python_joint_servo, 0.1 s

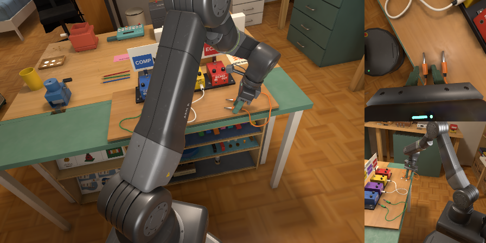R joints 20 50 73 21 66 -120, 567 -167 34, 0 35 -94, 100 0 0, 32. Torso joints 326. Camera -105 -208 631, 66 27 -70, 26 -96 -13
arm.servo_j([0.342, 0.871, 1.273, 0.373, 1.151, -2.094])
arm.gripper.move(0.032)
torso.move(0.326)

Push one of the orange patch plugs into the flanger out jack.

arm.servo_j([0.344, 0.871, 1.274, 0.373, 1.152, -2.095])
arm.gripper.move(0.000)
